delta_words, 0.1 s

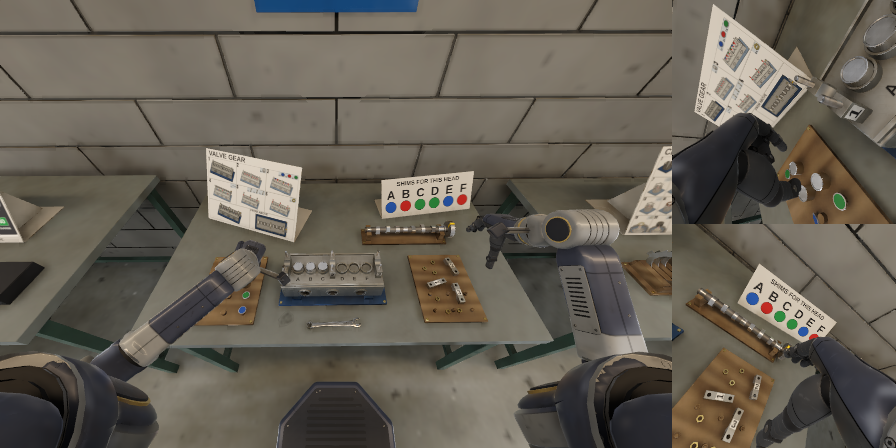R 390 495 355, 0 100 0, 0 0 100, 96, tips 15 -12 123, 21 106 124, 4 106 125, -13 107 122, -28 104 102. L -262 612 360, -41 91 6, -13 0 -99, 25, tips 15 -19 125, 15 -75 126, 7 -43 74, -10 -40 66, -21 -39 59. Base. Head 0 49. Camera 743, 0 75 66, 100 0 0

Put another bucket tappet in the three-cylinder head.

R right 0 L left 35 down 29 near 2 cw 2 tipleft 4 close 1t500500500m500500500r500500500l500500500 B500500500
